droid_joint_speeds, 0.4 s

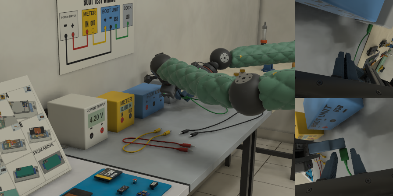R joints 39 70 -47 103 -91 39 -136, 814 -453 833, 59 49 -64, -19 -69 -70, 30. L joints 71 -13 -74 45 -79 64 -151, 844 -453 832, -21 -68 -70, -20 -67 71, 3. Torso joints 611. Base. Camera 587 1404 1349, 19 -94 -27, -98 -20 1

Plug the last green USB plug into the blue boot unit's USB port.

[0.00, 0.00, 0.00, 0.00, 0.01, 0.00, -0.01, 0.99, 0.00, 0.00, 0.00, 0.00, 0.00, 0.00, 0.00, 1.00, 0.000, 0.000, 0.000, 0.000]
